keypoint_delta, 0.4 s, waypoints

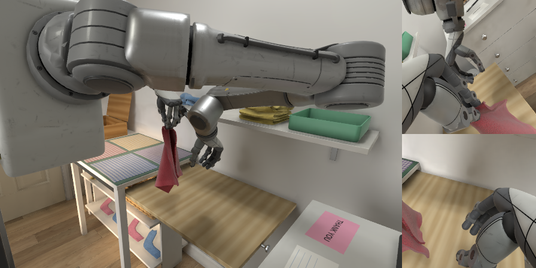R -2 322 736, -40 90 18, 70 17 69, 34, tips 14 25 134, 25 76 135, 7 76 135, -11 76 131. L -113 219 836, 4 100 4, -75 0 67, 0, tips 16 -35 134, 25 -51 135, 9 -53 136, -12 -52 132. Base. Camera 1299, 1 29 96, 100 -2 0

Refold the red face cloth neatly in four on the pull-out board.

R457622512460459540451461535t500500500m500500500 L500500500504500497497500503t505460481i493521489m496514492r500499500 B500500500
